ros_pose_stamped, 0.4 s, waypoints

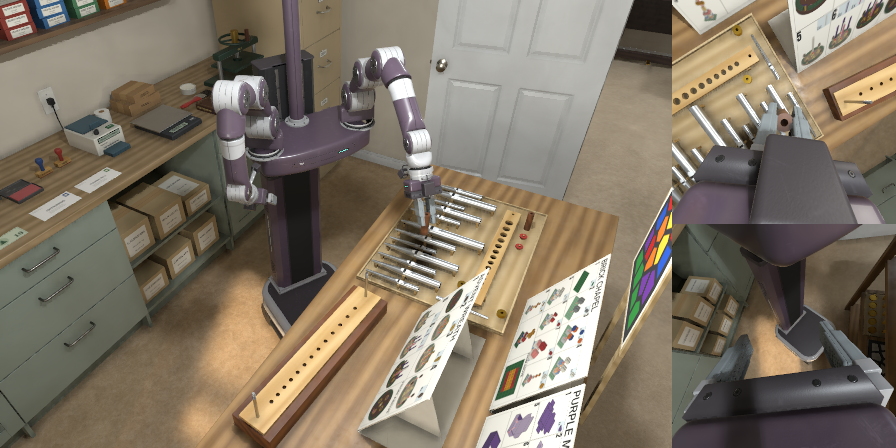R 147 -262 150, -56 48 -68, 65 76 0, 94. L 625 52 254, 44 -9 -89, -22 -98 -1, 21. Base. Camera 1432 -744 1147, -66 40 -63, 52 85 0
right_pose: {position: {x: 0.1472, y: -0.2625, z: 0.1501}, orientation: {x: -0.317, y: -0.859, z: -0.138, w: 0.376}}
right_gripper: {position: 0.0940}
left_pose: {position: {x: 0.6253, y: 0.0519, z: 0.2543}, orientation: {x: 0.967, y: -0.106, z: 0.231, w: 0.022}}
left_gripper: {position: 0.0214}
base: {forward: 0.0000, left: 0.0000, turn_left: 0.000}

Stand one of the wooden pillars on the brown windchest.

right_pose: {position: {x: 0.1473, y: -0.2627, z: 0.1501}, orientation: {x: -0.317, y: -0.859, z: -0.138, w: 0.376}}
left_pose: {position: {x: 0.6324, y: -0.1006, z: 0.2390}, orientation: {x: 0.947, y: -0.222, z: 0.227, w: 0.050}}
left_gripper: {position: 0.0089}
base: {forward: 0.0000, left: 0.0002, turn_left: 0.000}
